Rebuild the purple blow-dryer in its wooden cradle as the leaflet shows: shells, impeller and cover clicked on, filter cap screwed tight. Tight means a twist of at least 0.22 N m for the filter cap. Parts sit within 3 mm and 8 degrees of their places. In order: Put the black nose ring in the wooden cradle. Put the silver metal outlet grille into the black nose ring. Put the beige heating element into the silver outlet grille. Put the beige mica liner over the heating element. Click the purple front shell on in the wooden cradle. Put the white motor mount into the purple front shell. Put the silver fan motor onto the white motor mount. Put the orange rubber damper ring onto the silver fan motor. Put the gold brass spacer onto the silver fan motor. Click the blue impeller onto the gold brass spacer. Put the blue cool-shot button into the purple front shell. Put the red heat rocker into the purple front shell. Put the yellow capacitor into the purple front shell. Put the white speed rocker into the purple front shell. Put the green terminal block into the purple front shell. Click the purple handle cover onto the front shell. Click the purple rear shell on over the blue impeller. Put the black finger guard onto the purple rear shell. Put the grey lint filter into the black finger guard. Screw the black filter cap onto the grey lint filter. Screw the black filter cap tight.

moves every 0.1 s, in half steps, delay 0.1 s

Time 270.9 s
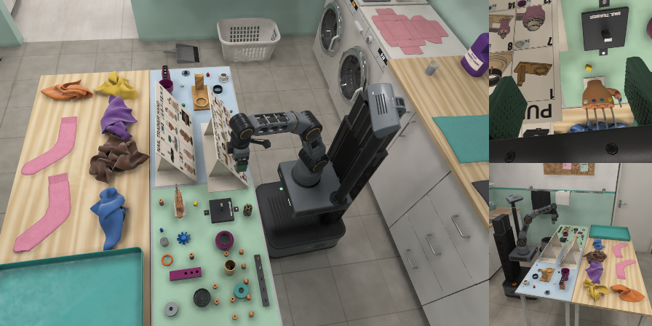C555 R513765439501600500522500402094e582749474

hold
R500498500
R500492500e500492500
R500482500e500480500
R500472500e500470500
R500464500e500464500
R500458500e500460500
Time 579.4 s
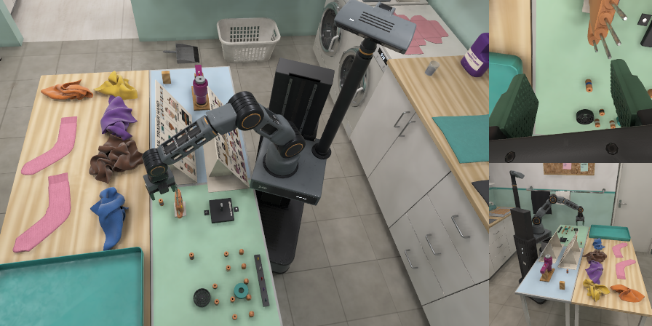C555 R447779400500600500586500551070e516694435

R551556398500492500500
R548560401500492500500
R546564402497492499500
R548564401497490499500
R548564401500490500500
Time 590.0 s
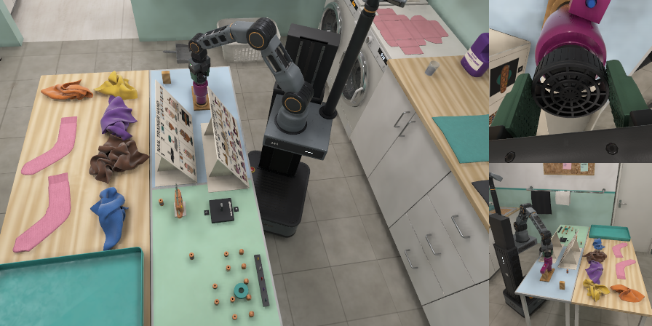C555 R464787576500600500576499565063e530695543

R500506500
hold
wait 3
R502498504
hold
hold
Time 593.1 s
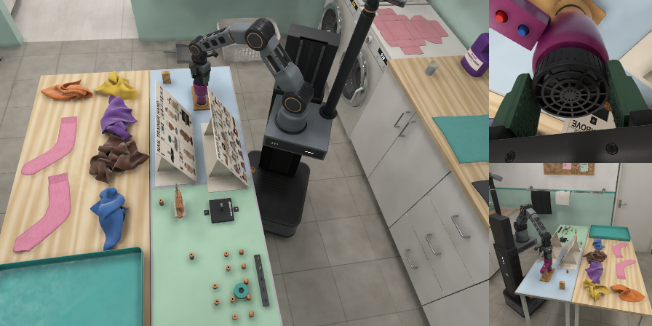C555 R464789577500600500571500429063e529695543

R499500498498606501500
R499500498499606503500
R499500498499606503500
R500500500498606501500
R500500500498606501500
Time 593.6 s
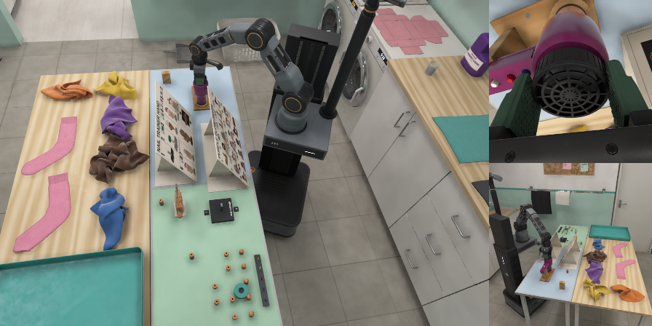C555 R464789577500600500481500402063e529695543

R500500500499606503500
R500500500499606503500
R500500500499608503500
R500500500499606503500
R499500498499606503500
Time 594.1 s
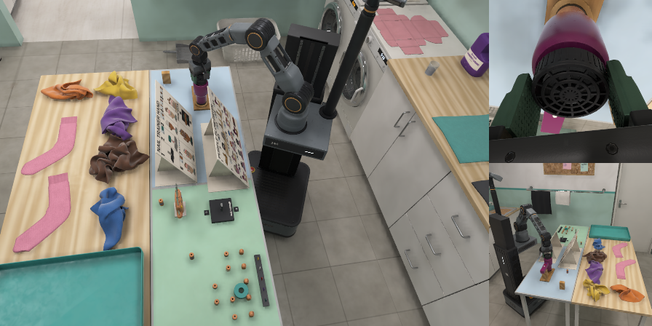C555 R465789577500600500408500462063e529695543

R497500499499606503500
R498500501499606503500
R498500501500608504500
R500500500500608504500
R500500500499606503500
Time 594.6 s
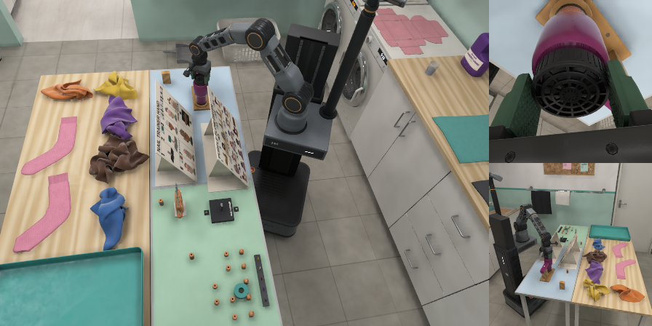C555 R465789577500600500417500556063e529695543

R498500501499604503500
R498500501501606502500
R500500500501606502500
R500500500501600502500
R500500500503564501500
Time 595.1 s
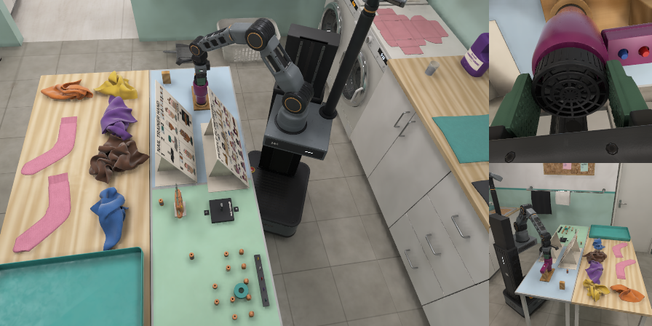C555 R464790577500600499498501600063e529695543

hold
hold
R501500502503500501500
R501500502500500500510
R501500502502500499508
R500500500502500499500
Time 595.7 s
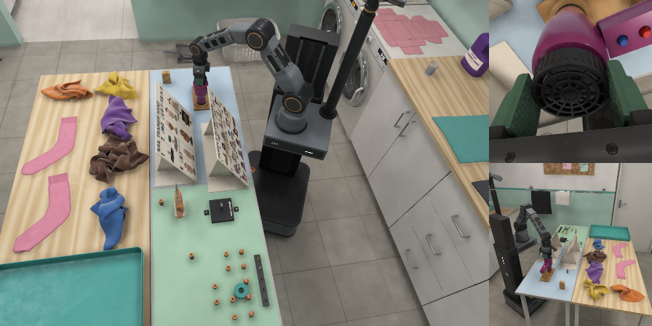C555 R464790577500600499508501600063e529695543

R500500500
R500500500500494500500
R500500500500458500500
R500500500502420499500
R500500500502400499500
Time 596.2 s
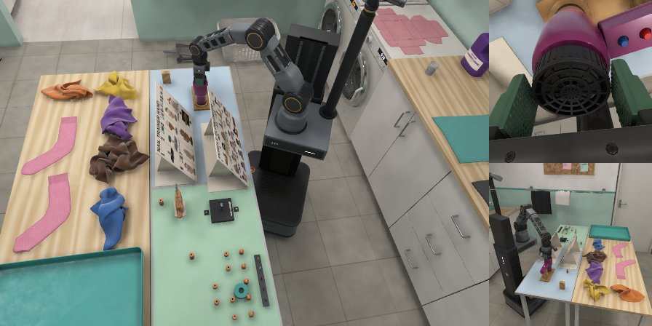C555 R464790577500600500488500599071e529695543

R500500500500398500500
R500500500500398500500
R500500500500398500500
R500500500500396500500
R500500500502396499500
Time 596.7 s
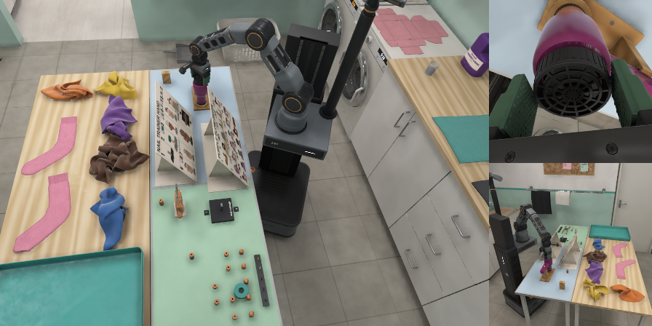C555 R464790577500600500412500548071e529695543

R500500500502396499500
R499500498500398500500
R500500500500398500500
R501500502502398499500
R500500500502396499500
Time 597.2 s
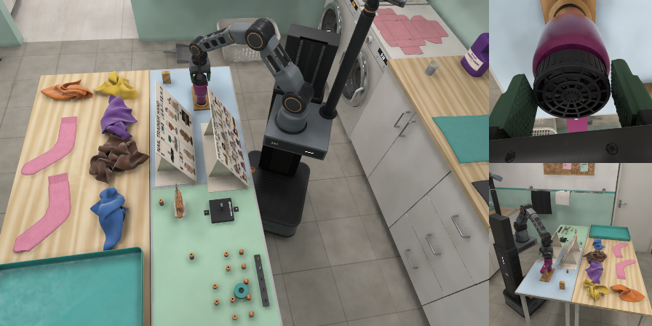C555 R464790577500600500410500456071e529695543

R499500498499396498500
R500500500499396498500
R500500500502398499500
R502500499502396499500
R502498499500396500500
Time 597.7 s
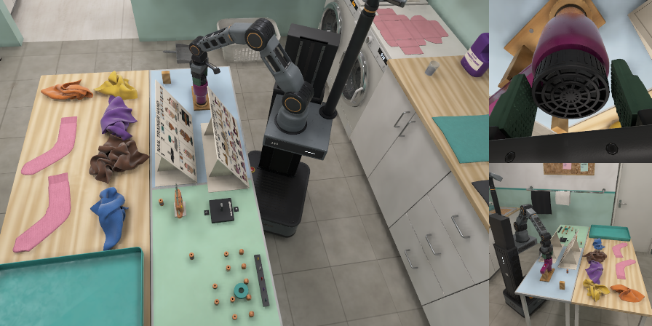C555 R464790577500600500484500401071e529696543

R500500500500398500500
R500500500500398500500
R500500500502396499500
R500500500502396499500
R500500500500398500500
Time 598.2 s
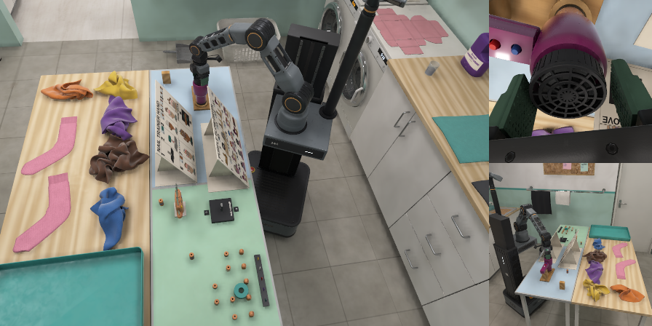C555 R464790577500600500565500424071e529695543

R500500500500404500500
R500500500500440500500
hold
hold
R500500500500500500484
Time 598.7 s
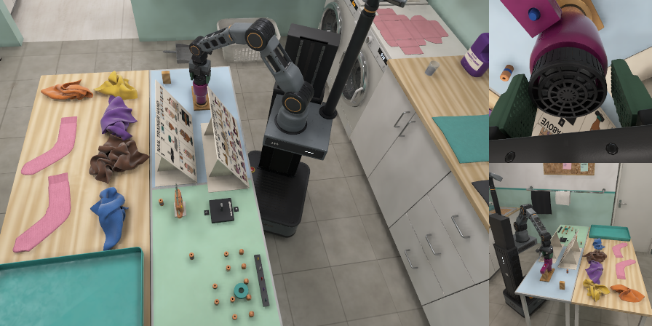C555 R464790577500600500598500478071e529695543

hold
hold
hold
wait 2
R500500500500508500500
R500500500500542500500
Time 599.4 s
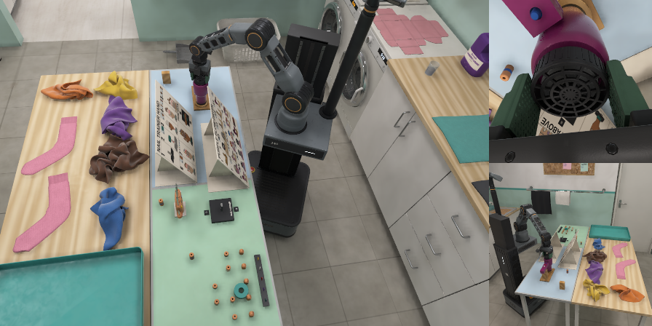C555 R464790577500600500598500478063e529695543

R500500500500580500500
R500500500500600500500
R502500499500604500500
R502500499500604500500
R500500500500602500500
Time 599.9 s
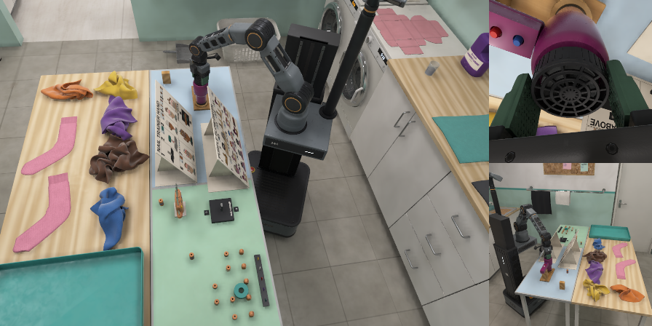C555 R464790577500600500554500416063e529695543

R500500500500602500500
R500500500500602500500
R502500499500604500500
R502500499500604500500
R502500499500604500500
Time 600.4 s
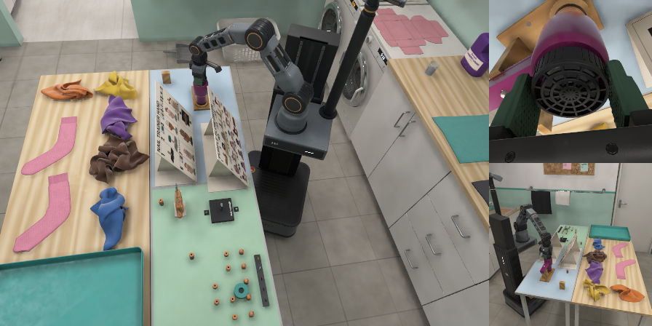C555 R464790577500600500463500407063e529696543

R500500500498604501500
R500500500498602501500
R500500500500602500500
R500500500500604500500
R502500499500604500500
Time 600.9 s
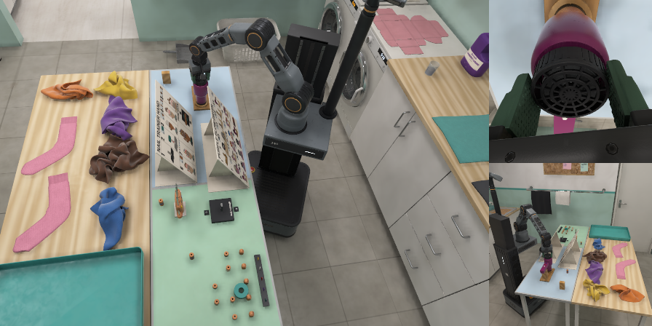C555 R464790577500600500406500467063e529696543

R502500499500602500500
R500500500500604500500
R500500500500604500500
R500500500500604500500
R502500499501602502500
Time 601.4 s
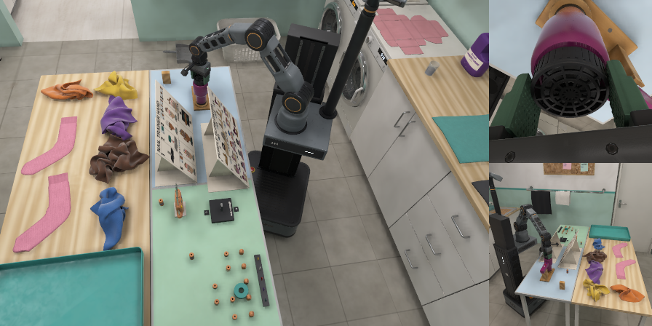C555 R464790577500600500425500566063e529696544

R502500499501604502500
R500500500500604500500
R500500500500596500500
R500500500500560500500
hold
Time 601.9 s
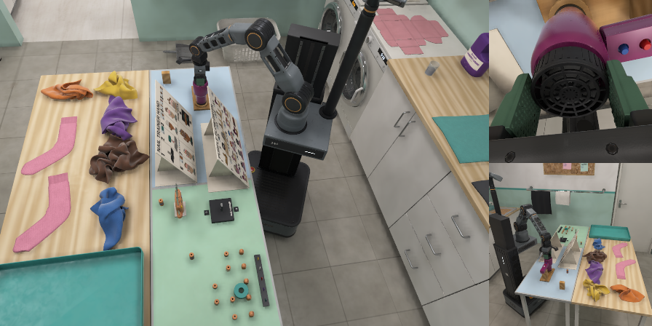C555 R464790577500600500504500600063e529696543

R500500500500504500500
hold
R500500500500500500510
R500500500500500500508
hold
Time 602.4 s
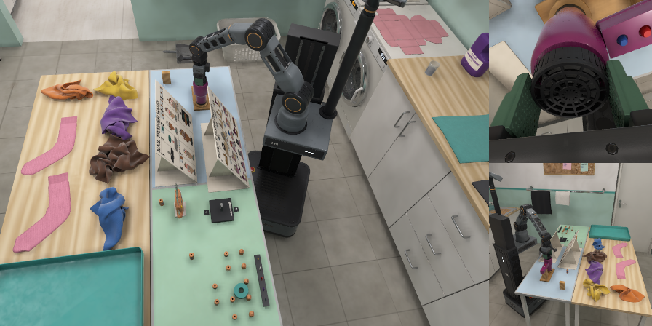C555 R464790577500600500509500600068e529696544

hold
R500498500500492500500
R500498500500458500500
R500500500502420499500
R500500500502400499500
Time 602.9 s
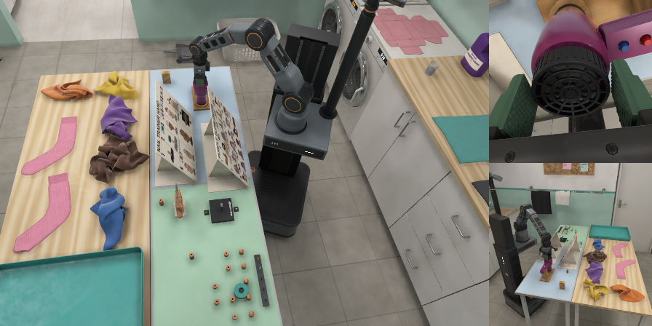C555 R464790577500600500488500599071e529696544

R499500498500396500500
R500500500500398500500
R500500500500398500500
R500500500500396500500
R500500500500396500500
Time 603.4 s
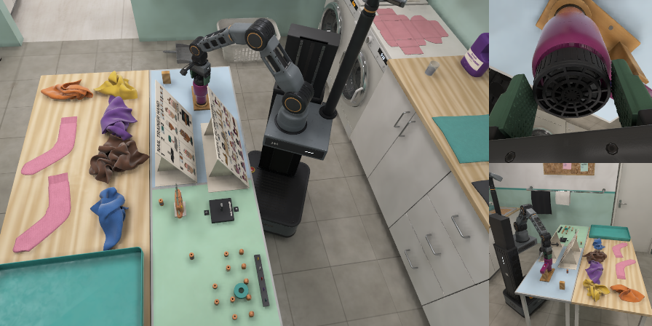C555 R464790577500600500408500539071e529696543

R500500500502398499500
R500500500502398499500
R500500500500396500500
R502500499500396500500
R502500499502398499500
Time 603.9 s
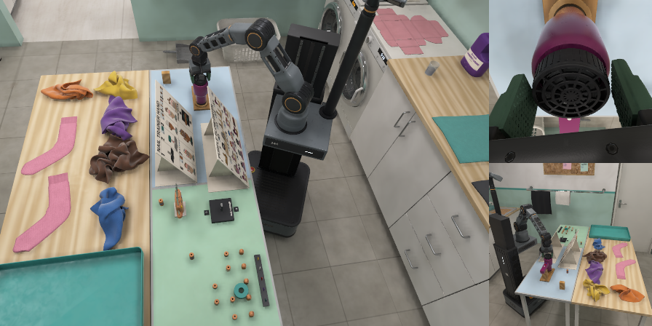C555 R464790577500600500415500447071e529696544

R500500500502398499500
R500500500499396498500
R500500500499396498500
R500500500502396499500
R500500500502398499500
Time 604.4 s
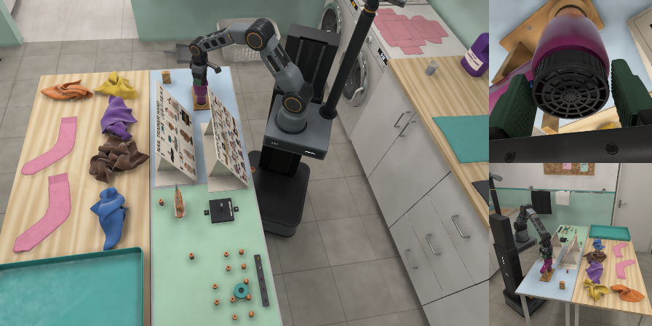C555 R464790577500600500494500400071e529696544

R500498500500398500500
R500500500500398500500
R500500500500396500500
R500500500502396499500
R500500500502396499500
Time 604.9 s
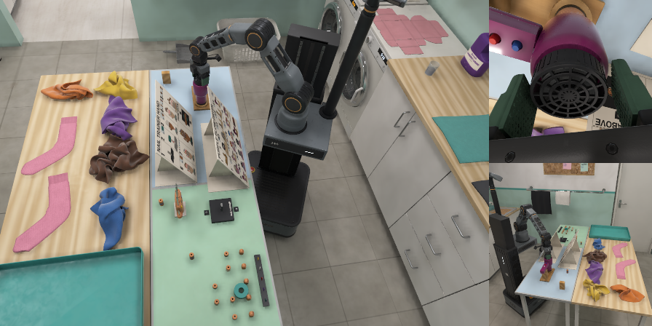C555 R464790577500600500578500437071e529696544

R500500500500404500500
R500500500500440500500
R500500500500478500500
hold
R500500500500500500484
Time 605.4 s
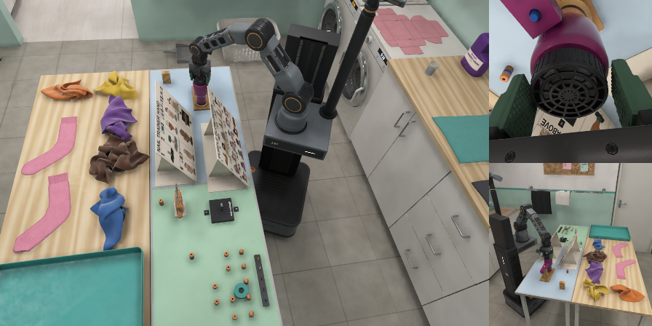C555 R464790577500600500598500478071e529696543

hold
hold
hold
hold
hold
R500500500500508500500
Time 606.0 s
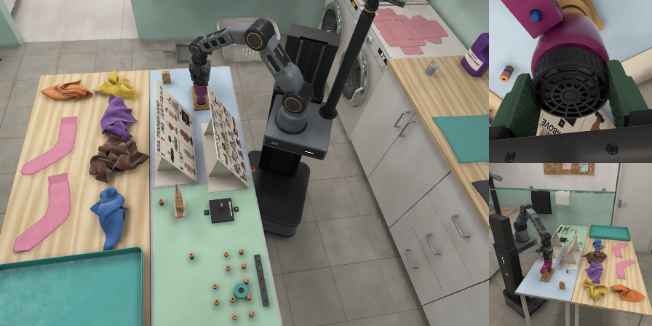C555 R464790577500600500598500478062e529696544

R500500500500542500492
R502500499500580500500
R502500499500600500500
R500500500498602501500
R500500500498602501500
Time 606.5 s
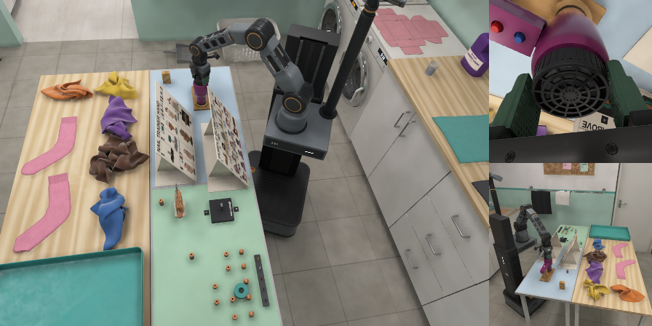C555 R464790577500600500562500422062e529696544

R500500500500604500500
R499500498501604502500
R500500500501602502500
R500500500499604503500
R500500500499604503500
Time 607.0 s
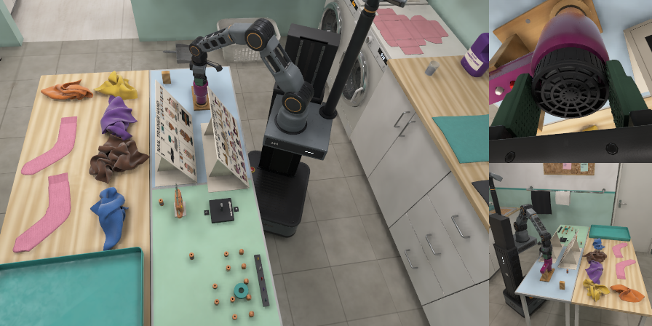C555 R464790577500600500472500404062e529696544

R500500500501604502500
R500500500501602502500
R498500501501604502500
R498500501501604502500
R500500500500602500500
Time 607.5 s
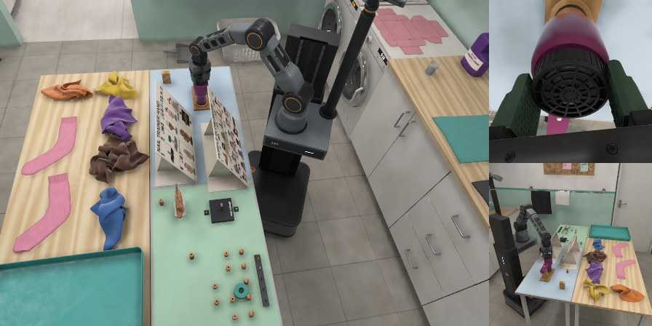C555 R464790577500600500405500468062e529696544

R500500500501602502500
R500500500501604502500
R500500500501602502500
R500500500500604500500
R500500500501604502500
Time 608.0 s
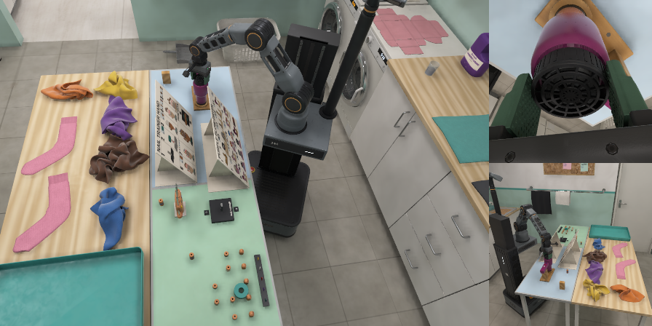C555 R464790577500600500419500558062e529696544

R500500500501604502500
R500500500501602502500
R500500500500604500500
R500500500500596500500
R500500500501562502500
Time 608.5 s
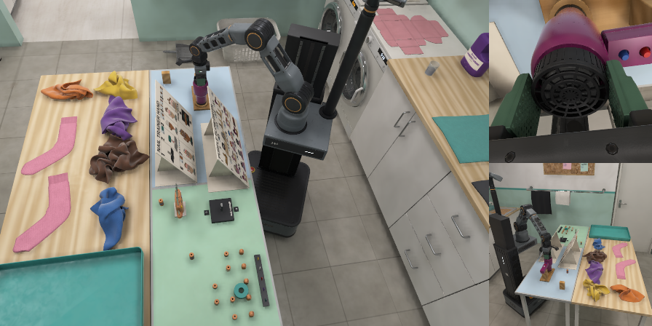C555 R464790577500600500491500600062e529696544

hold
hold
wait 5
R499500498500500500510
R499500498500500500509
hold
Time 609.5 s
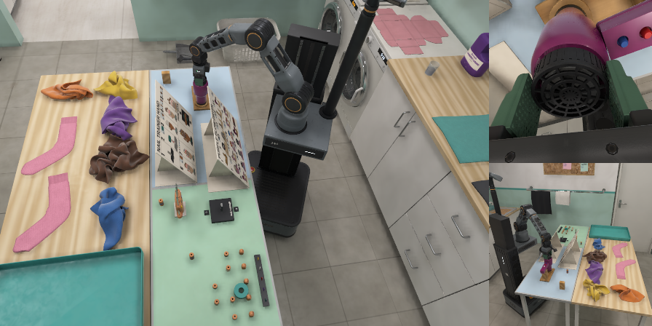C555 R464790577500600500508500600062e528696544

R500500500
hold
hold
R500500500500478500500
R500500500502438499500
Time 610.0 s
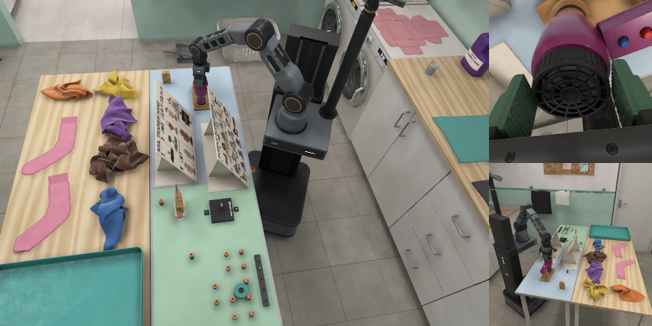C555 R464791577500600500507500600071e529696544

R500500500502408499500
R500500500500398500500
R500500500500398500500
R500500500500396500500
R502500499500396500500
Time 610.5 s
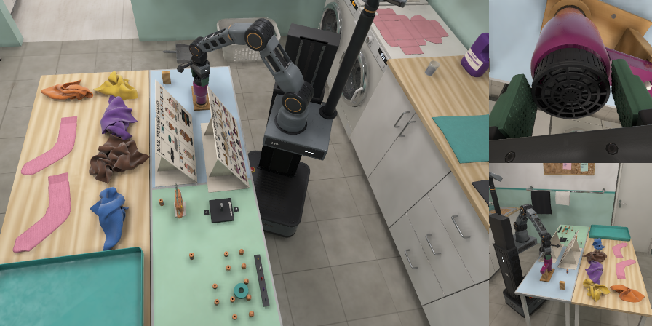C555 R464791577500600500423500564071e529696543

R500498500502396499500
R500498500502398499500
R500500500500398500500
R500500500500398500500
R500500500502396499500
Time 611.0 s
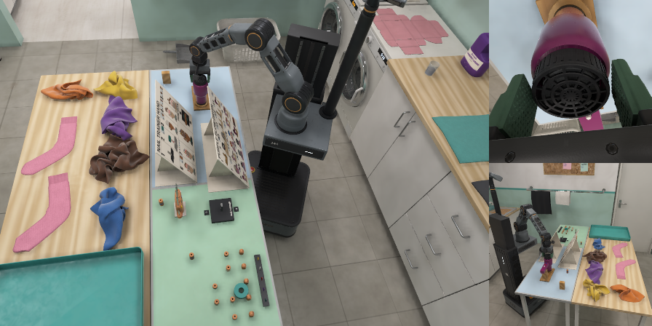C555 R464790577499600500403499474071e529696544

R499500498502396499500
R500500500501396497500
R500500500499398498500
R500500500500398500500
R500500500500396500500
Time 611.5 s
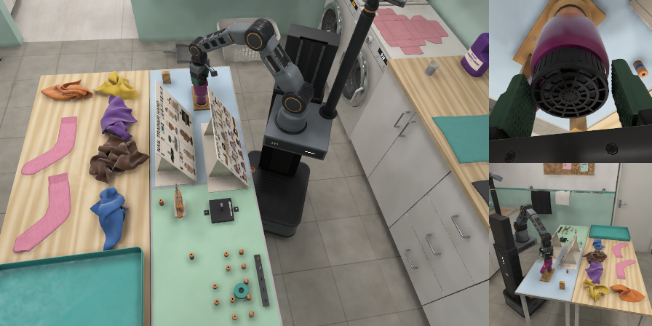C555 R464790576500600500465500406071e529696544

R500500500502396499500
R500500500502398499500
R502500499500398500500
R502500499500396500500
R500500500502396499500
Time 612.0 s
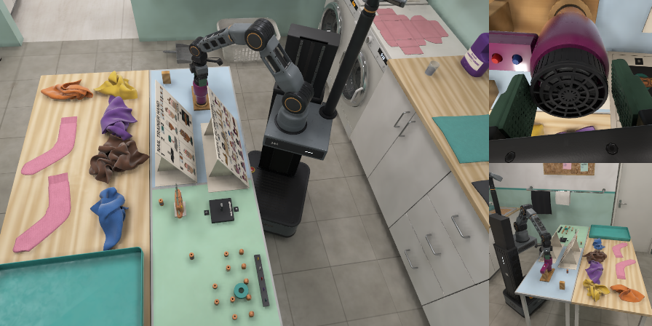C555 R464790576500600500549500413071e529696543

R500500500502398499500
R500500500500398500500
R500500500500420500500
R500500500500460500500
hold
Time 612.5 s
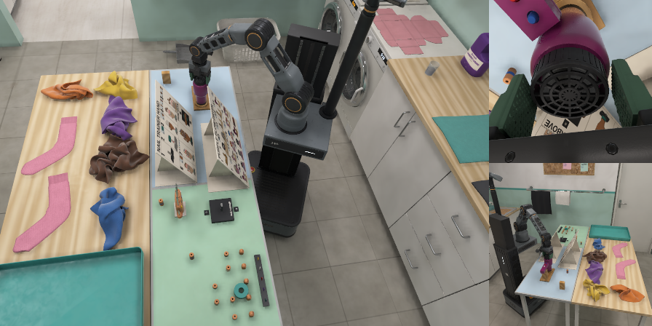C555 R464791576500600500598500478071e529696543

hold
R500500500500502500484
hold
hold
hold
hold
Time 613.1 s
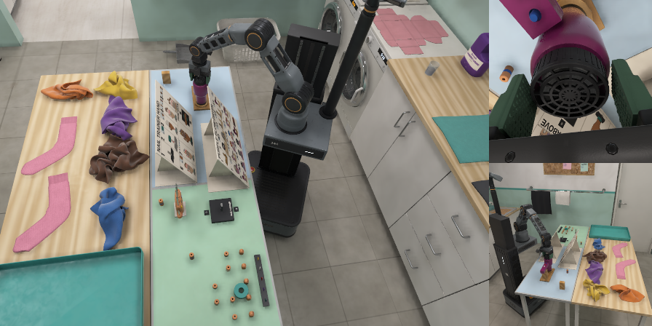C555 R464791576500600500598500478066e529696543

hold
hold
R500500500500500500491
R500500500500522500500
R500500500500562500500
R500500500500590500500
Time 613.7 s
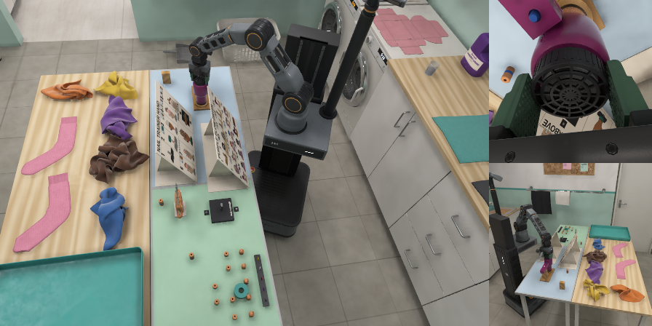C555 R464791576500600500594500466063e528696543

R500500500500600500500
R502500499500602500500
R502500499498602501500
R500500500498602501500
R500500500498602501500
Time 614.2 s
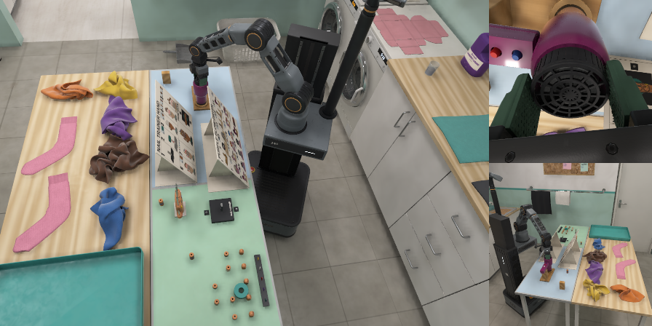C555 R464791577500600500530500405063e528696544

R500500500500602500500
R500500500501602502500
R500500500499602503500
R500500500499602503500
R500500500498602501500
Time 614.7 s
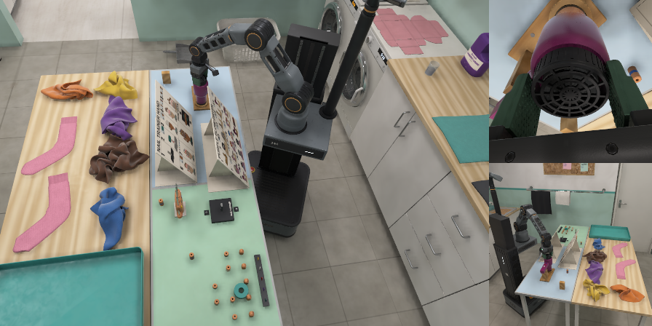C555 R464791577500600500441500420063e528696544

R499500498500602500500
R499500498501602502500
R500500500499602503500
R500500500499602503500
R500500500499600503500
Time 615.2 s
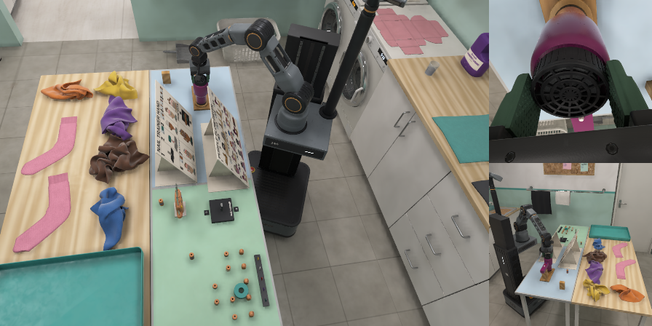C555 R464791577500600500400500501063e528696544

R499500498501602502500
R500500500501602502500
R498500501501590502500
R498500501501570502500
R498500501501558502500
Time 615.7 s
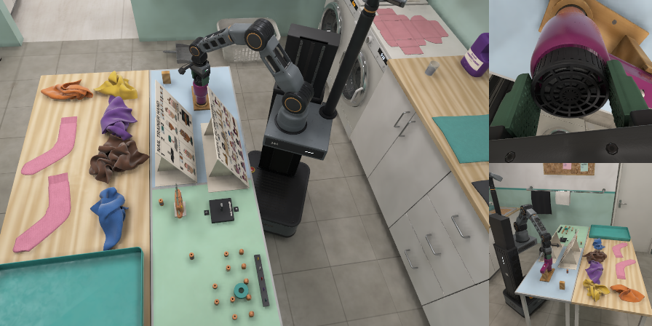C555 R464791576501600499437501577063e528696544

R500500500501554502500
R500500500501542502500
hold
hold
hold
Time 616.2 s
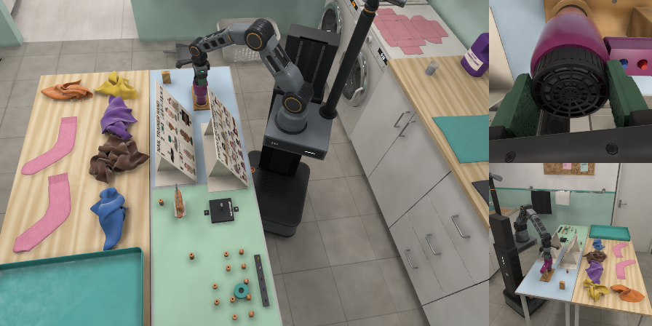C555 R464791576500600499465501593063e528696544

R500500500501502502510
R500500500501502502507
hold
hold
hold
hold
